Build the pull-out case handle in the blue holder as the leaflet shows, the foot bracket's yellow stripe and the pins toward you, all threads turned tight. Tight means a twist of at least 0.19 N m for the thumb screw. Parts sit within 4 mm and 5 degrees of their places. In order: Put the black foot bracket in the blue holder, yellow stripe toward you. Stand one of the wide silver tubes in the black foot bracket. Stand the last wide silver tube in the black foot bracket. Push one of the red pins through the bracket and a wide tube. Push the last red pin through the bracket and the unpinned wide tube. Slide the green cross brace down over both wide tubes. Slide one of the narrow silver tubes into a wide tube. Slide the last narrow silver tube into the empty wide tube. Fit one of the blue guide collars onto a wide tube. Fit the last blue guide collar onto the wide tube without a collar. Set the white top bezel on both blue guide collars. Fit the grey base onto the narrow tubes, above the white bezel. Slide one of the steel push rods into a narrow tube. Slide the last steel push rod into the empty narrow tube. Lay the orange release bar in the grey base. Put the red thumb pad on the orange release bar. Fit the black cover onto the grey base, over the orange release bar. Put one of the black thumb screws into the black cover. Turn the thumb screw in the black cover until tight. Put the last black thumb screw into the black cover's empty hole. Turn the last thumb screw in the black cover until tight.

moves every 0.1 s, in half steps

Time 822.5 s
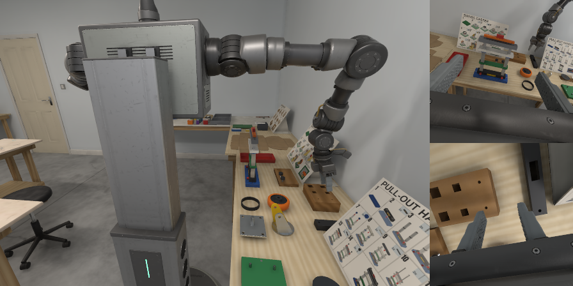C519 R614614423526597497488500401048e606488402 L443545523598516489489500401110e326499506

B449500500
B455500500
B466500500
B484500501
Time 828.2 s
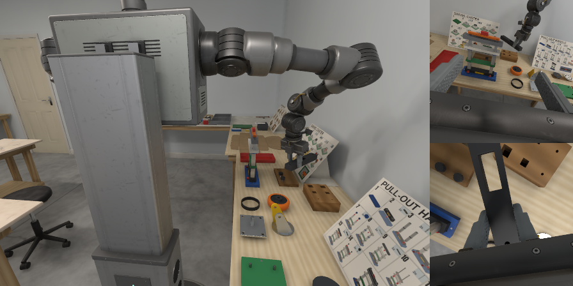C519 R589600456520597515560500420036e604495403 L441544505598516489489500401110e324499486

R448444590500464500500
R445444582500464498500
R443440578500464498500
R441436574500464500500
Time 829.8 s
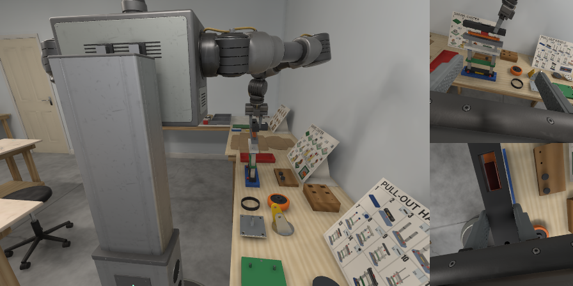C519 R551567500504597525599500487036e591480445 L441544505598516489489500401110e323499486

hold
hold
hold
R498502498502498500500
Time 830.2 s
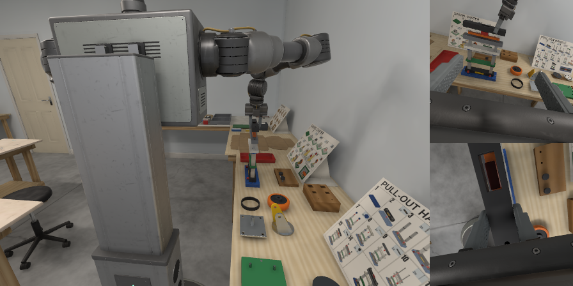C519 R550567500504597525599499487036e591480445 L441544505598515489489500401110e323499486

R496504498
R496508498
R498508500
R500510500
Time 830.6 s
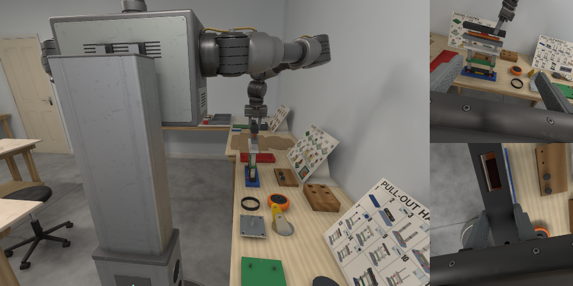C519 R550569500504597526599500488036e591481446 L441544505598516489489500401110e323499486

R500510500
R500510500
R500510500
R500512498
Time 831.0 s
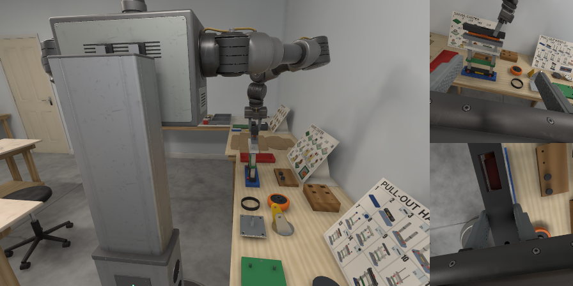C519 R550571500504597526599500488036e591482446 L441544505598516489489500401110e323499486

R500512498
R500510500
R500510500
R500510500
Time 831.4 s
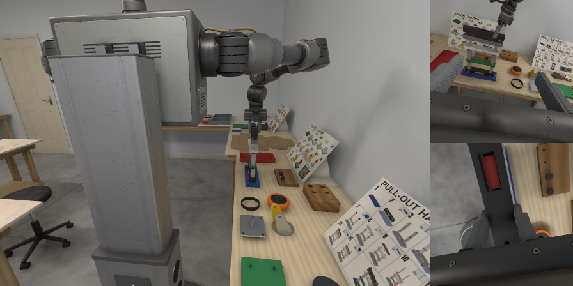C519 R550574500504597526599500488036e591484446 L441544505598516489489500401110e323499486

R500510500
R500510500
R502510500
R502510500
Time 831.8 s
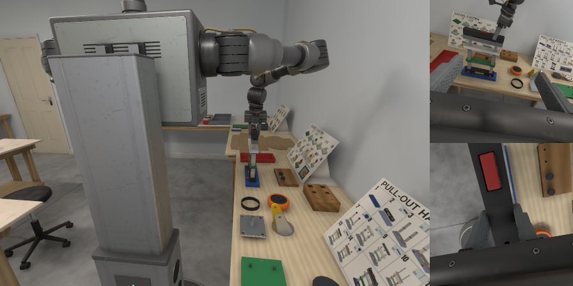C519 R550576500504597526599500488036e591485446 L441544505598516489489500401110e323499486

R500510500
R500508500
hold
hold
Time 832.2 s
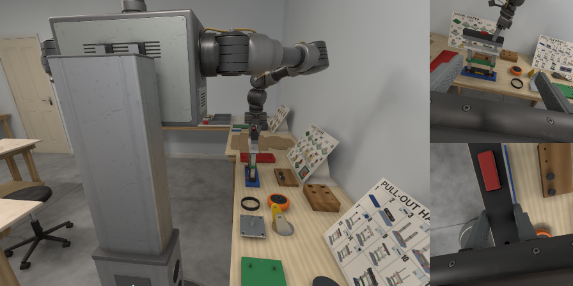C519 R550578500504597526599500488036e591486446 L441544505598515489489500401110e323499486

hold
R500502500500500500510
hold
hold
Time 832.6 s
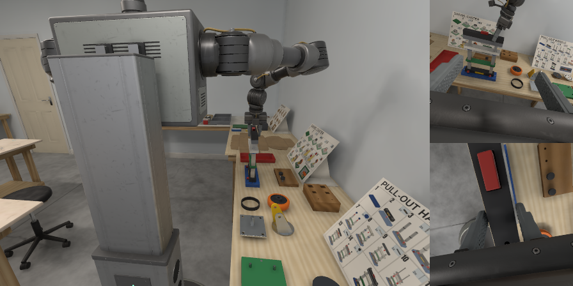C519 R550578500504597526599500488046e591486447 L441544505598516489489500401110e323499486

hold
R500492500
R500470500
R506448500500496500500
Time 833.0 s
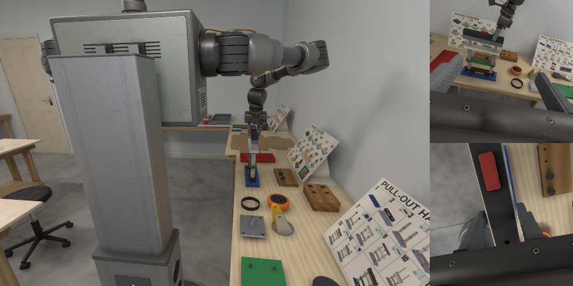C519 R550576500504597526599500488046e591485446 L441544505598516489489500401110e323499486

R528440500496486498500
R556448504494474498491
R585476508492468497500e521482458
R603504509492466497500e516494467
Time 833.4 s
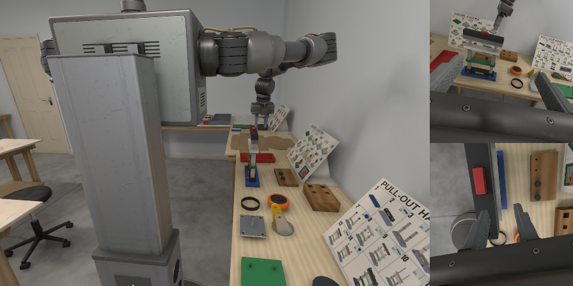C519 R561566501501597523600498504037e595480439 L441544505598515489489500401110e323499486

R607516509492466497500
R605522509492464497500
R601532509492464495500
R589548508492464495500
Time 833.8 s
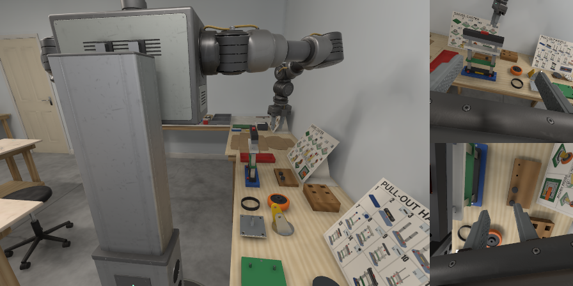C519 R583571503498599516596497529037e596481436 L441544505598516489489500401110e324498486

R565572506492464495500
R540594503492464495500
R520606501492466497500
R506608500492466497500
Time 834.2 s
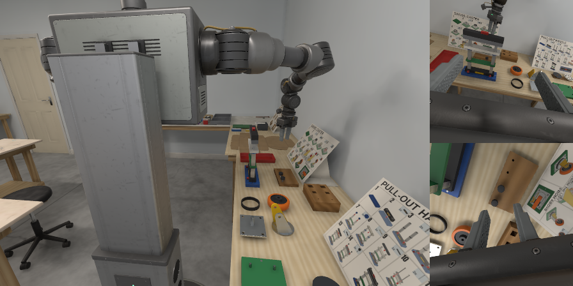C519 R593589504498600509585497553037e592489444 L441544505598516489489500401110e324498486

R498610498494464494500
R496608498494464494500
R498610496492466495500
R498604498494468496500
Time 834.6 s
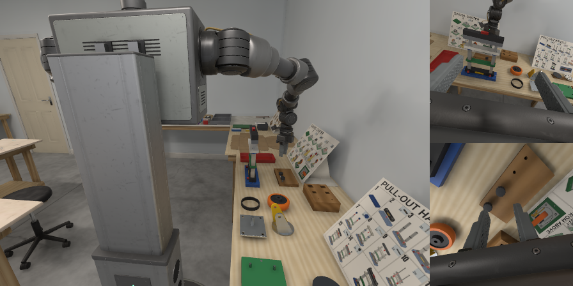C519 R593612503499600502568499573037e583503454 L441544505598516489489500401110e324498486

R498592498496478498500
R498572498498490498500
R498548500
R498530500
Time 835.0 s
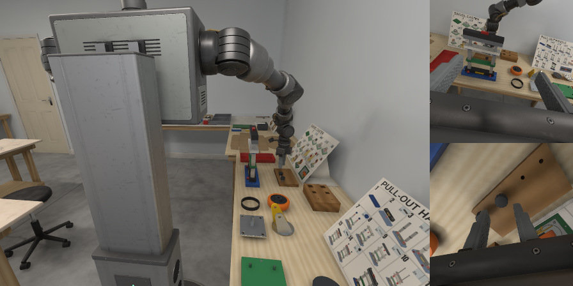C519 R593628503500600500560500580037e574516459 L441544505598516489489500401110e324498486

R500514500
hold
hold
R500518500
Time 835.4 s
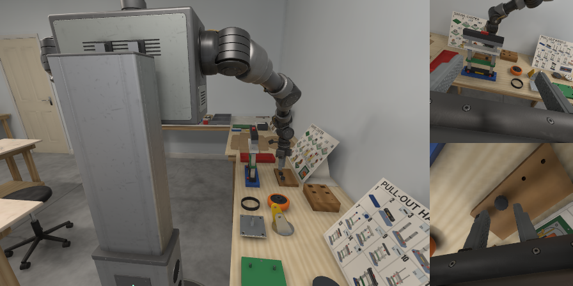C519 R593630503500600500560500580037e573518460 L441544505598516489489500401110e324498486

R498536500
R498542500
R500534502
R500526500
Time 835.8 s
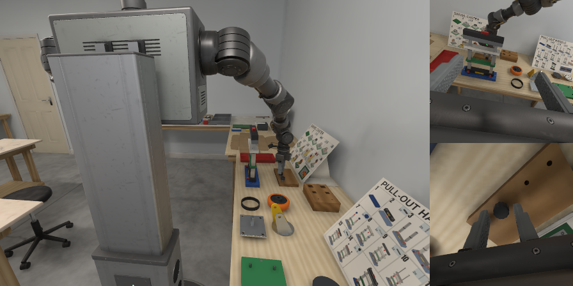C519 R593637503500600500560500580037e565527461 L441544505598516489489500401110e324498486

R500518498
R500510500
hold
R500500500
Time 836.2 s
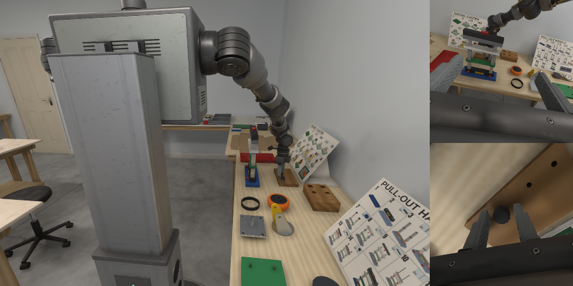C519 R593640503500600500560500580037e562531461 L441544505598516489489500401110e324498486

R500498500500500500463
hold
R500500500
hold
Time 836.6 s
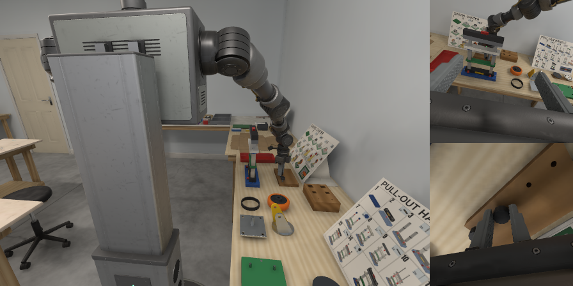C519 R593640503500600500560500580024e562530461 L441544505598516489489500401110e324498486

hold
hold
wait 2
R500476500
R500448500
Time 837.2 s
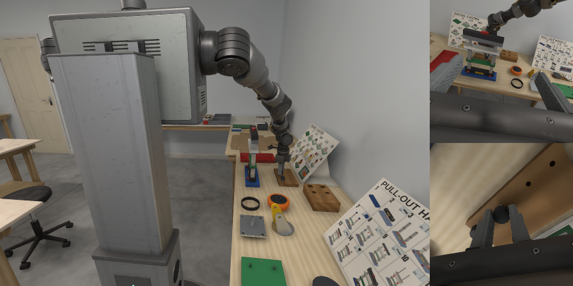C519 R593637503501600500560499580023e564528461 L441544505598515489489500401110e324498486

R502418500
R500400502500498502500
R501394514500492502500
R502394532500486500500
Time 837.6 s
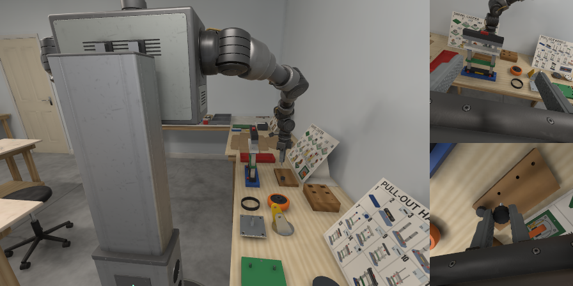C519 R593616505500600501557499582023e578509458 L441544505598516489489500401110e324498486

R505404550498484500500
R508412566498484500500
R505416574498482500500
R501418572500482500500
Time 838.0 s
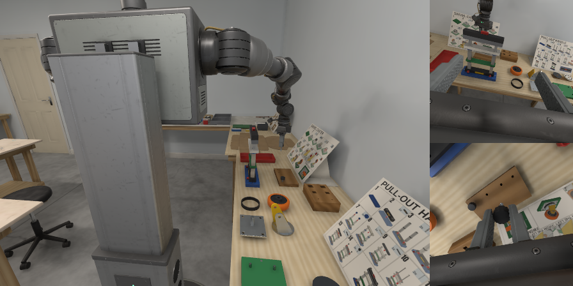C519 R595598519500600500546500589023e573499466 L441544505598516489489500401110e324498486

R488416567500482498500
R474414562500482498500
R455414553500484500500
R441420542500484500500
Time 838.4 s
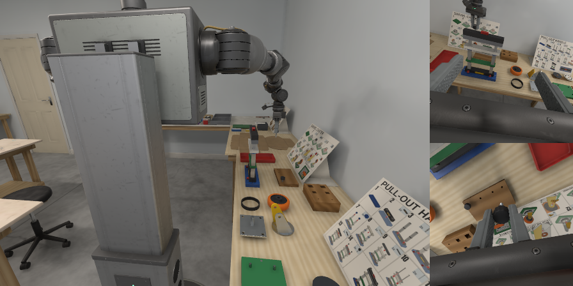C519 R588580531500600501535499594023e563490475 L441544505598515489489500401110e324498486

R428424531500482500500
R421428521500482500500
R415430514498482500500
R411434512498482500500
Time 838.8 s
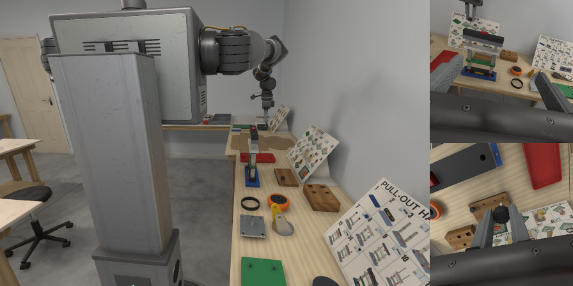C519 R571565536501600500522500598023e561476476 L441544505598516489489500401110e324498486

R408438510500482500500
R414446510500484500500
R436484508498490502500
R466524504498496502500
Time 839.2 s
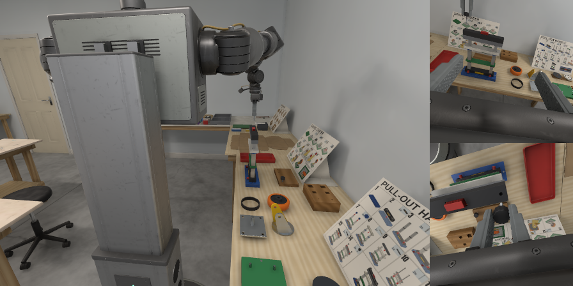C519 R555558537501600500513500599023e556468478 L441544505598515489489500401110e324498486

R486540503
R498534502
R502520500
R500504498502500500500
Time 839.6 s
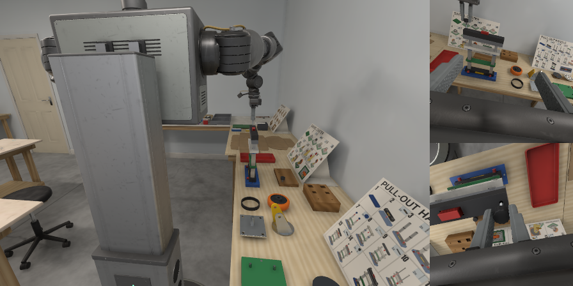C519 R554564538500600500512500599023e555472479 L441544505598516489489500401110e324498486

hold
hold
hold
R502504502
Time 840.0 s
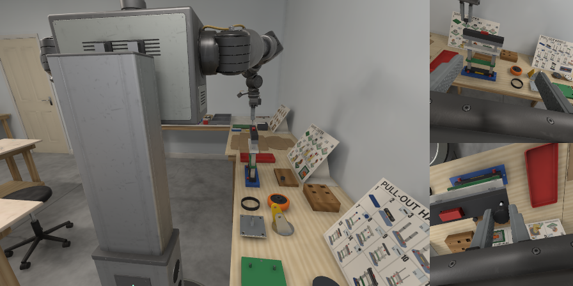C519 R554563538500600500512499599023e556472479 L441544505598515489489500401110e324498486

R502506502
R500508500
R500510498
R500512498
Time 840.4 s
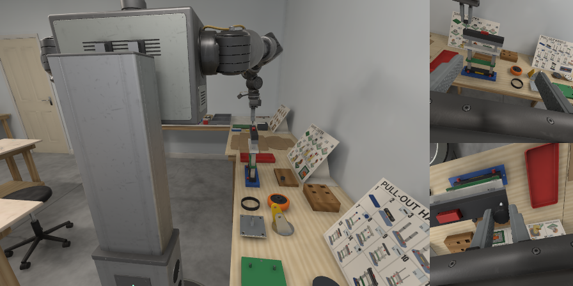C519 R554565538500600500512500599023e556473479 L441544505598515489489500401110e324498486

R500512500
R500512500
R500512500
R500510500
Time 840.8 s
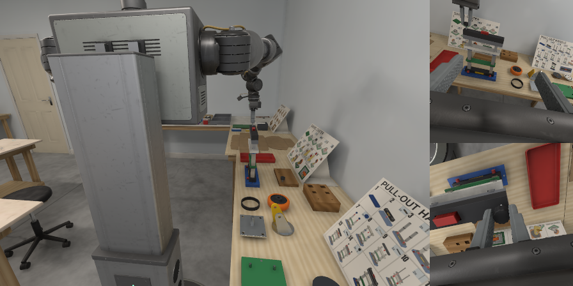C519 R554568538500600500512500599023e556475479 L441544505598516489489500401110e324498486

R500510500
R500512498
R500512498
R500512500
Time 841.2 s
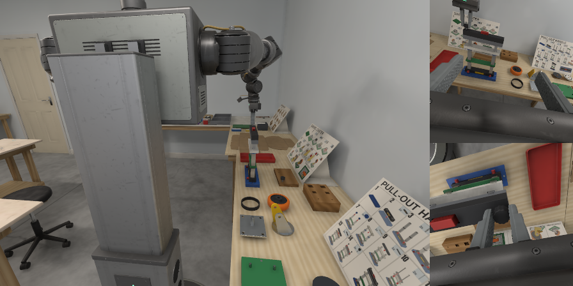C519 R554570538500600500512499599023e556477479 L441544505598516489489500401110e324498486

R500510500
R500508498
hold
R500500500
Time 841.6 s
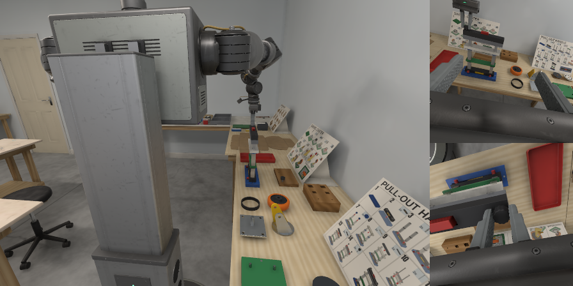C519 R554572538500600500512500599023e555478480 L441544505598515489489500401110e324498486

hold
hold
R500500500500528500500
R500500500500572500500
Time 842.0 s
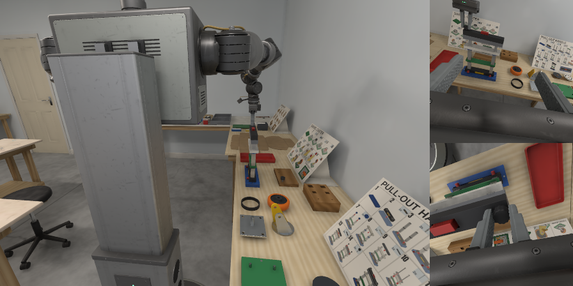C519 R554572538500600500527500596023e555478480 L441544505598515489489500401110e324498486

R500500500500600500500
R500500500500608500500
R502500500500610500500
R500500500500610500500
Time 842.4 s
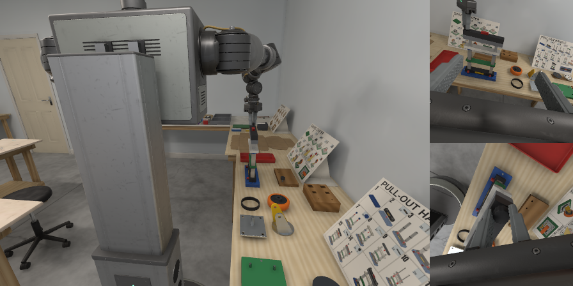C519 R555572538500600500587499549023e556483480 L441544505598516489489500401110e324498486

R500500500500610500500
R500500500500610500500e498506500
R500500500500610500500e498496502
R500500500500610500500e498496502
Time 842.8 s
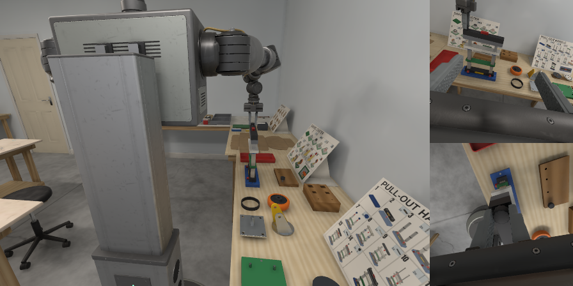C519 R555572538500600500595499470023e556484480 L441544505598515489489500401110e324499486

R500500500500610500500e500500502
R502500498500610500500e500500498
R500500498500610500500
R500500498500610502500e504500498
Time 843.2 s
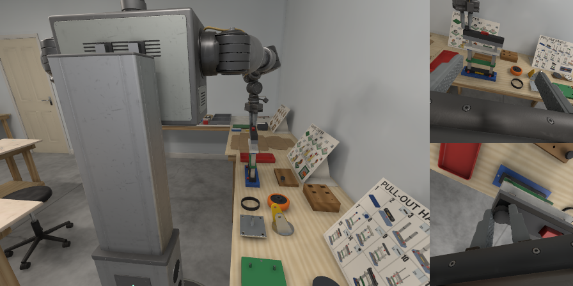C519 R555572538500600500544500410023e556485480 L441544505598516489489500401110e324499486

R500500498500610502500e504496500
R500500498500610500500e500496496
R498500498500612500500
R498500500500610500500e500504498
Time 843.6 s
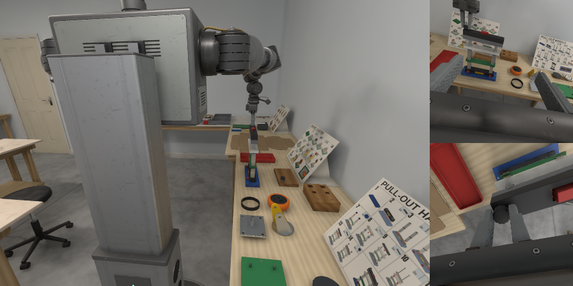C519 R555572538500600500466500406023e557485479 L441544505598515489489500401110e324499486

R500500500500610500500e500498500
R500500498500610500500e500496496
R498500498500610502500e506498500
R498500498500612502500e504500498
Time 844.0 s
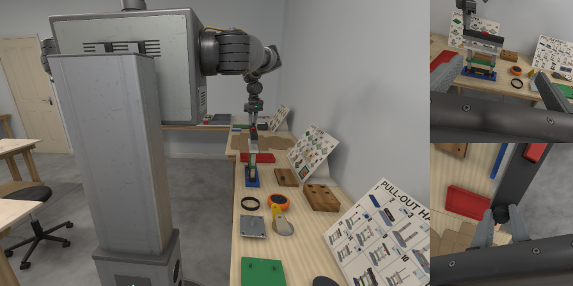C519 R554572537500600500409500459023e557484479 L441544505598515489489500401110e324499486

R500500500500610500500e502500502
R500500500500612500500e502500500
R498500500500610500500e500498500
R498500500500610502510
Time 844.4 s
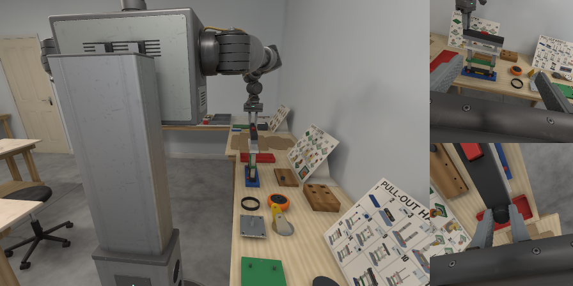C519 R554572538500600500407500538023e557484479 L441544505598515489489500401110e324499486

R500500500500582500508
R502500500500540500500
hold
hold
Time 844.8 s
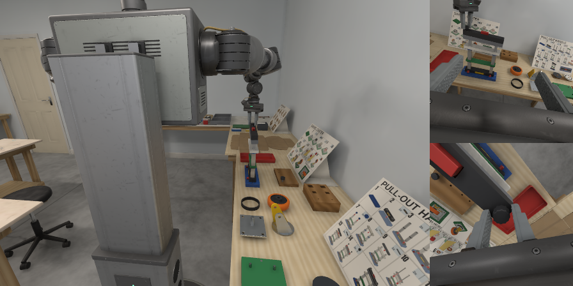C519 R554572538500600500421500562031e557486479 L441544505598516489489500401110e324499486

R500500500500472500500
R500500498500430500500e500482500
R500500498500402500500
R500498500500392500500
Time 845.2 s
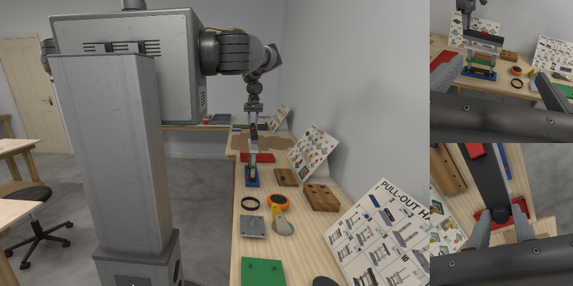C519 R554572537500600500401500513031e557483479 L441544505598515489489500401110e324499486

R500498500500392500500
R500500500500392500500
R502500500500390500500
R502500500500392500500e500494502
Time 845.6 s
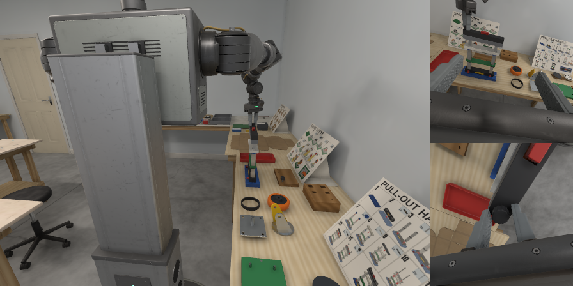C519 R555572537500600500421500438031e556480480 L441544505598515489489500401110e324499486

R500498500500392500500
R500500500500392500500e502500502
R500500502500390500500
R502500502500394500500e504504502
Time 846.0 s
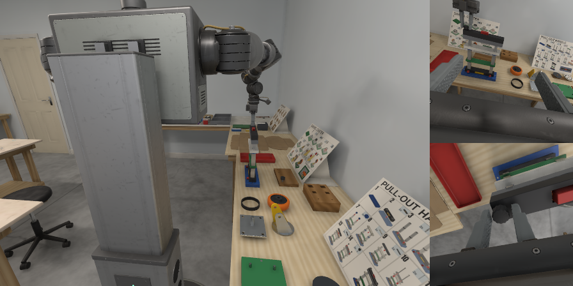C519 R555572538500600500489499401031e555479480 L441544505598516489489500401110e324498486

R500498502502392500500
R502500500500390500500e502508500
R500498500500390500500
R500502498500392500500e502500500
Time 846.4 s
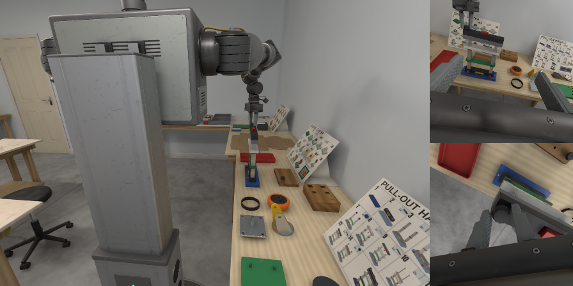C519 R555572538500600500563500423031e555480480 L441544505598516489489500401110e324499486

R498498500500392500500e498504500
R500500500500392500500
R500500500500392500500e498502500
R498498502502392500500
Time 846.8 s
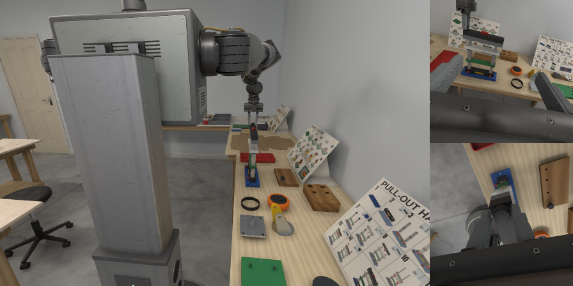C519 R555572538500600500600500491031e555480480 L441544505598515489489500401110e323499486

R498502500500392500500e504502502
R500500500500390500500e500506500
R500500498500390500500
R500500498500392500500e504498498
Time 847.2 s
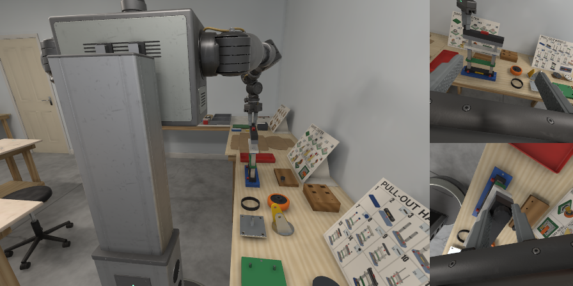C519 R554572538500600500576500565031e555480480 L441544505598516489489500401110e324499486

R498498500500392500500e500504500
R500500498500392500500
R500500498500418500500
R500500498500462500500
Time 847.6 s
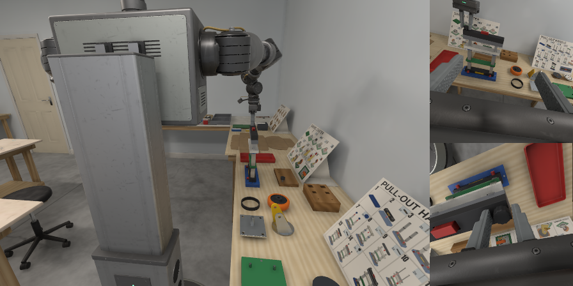C519 R554572538500600500520500598031e556479480 L441544505598516489489500401110e324499486

R498500500500490500500
R500498500500500500469
hold
hold
